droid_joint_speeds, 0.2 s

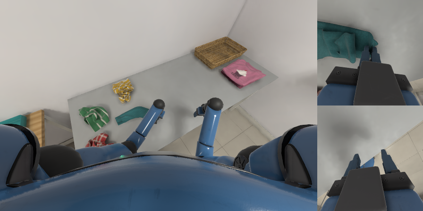R joints 16 -3 122 3 -109 -14, 424 -301 919, 18 0 -98, 0 -100 0, 60. L joints -31 10 87 -4 -98 7, 449 12 814, 3 6 -100, -40 -91 -7, 10. Torso joints 717. Base. Head 0 60. Camera 97 0 1626, 50 0 -87, 0 -100 0

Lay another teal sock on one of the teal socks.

[0.00, 0.01, -0.01, 0.00, 0.00, 0.00, 0.36, 0.01, 0.00, -0.01, 0.01, 0.02, -0.01, 0.91, 0.000, 0.000, 0.000, 0.00, 0.00, 0.00]
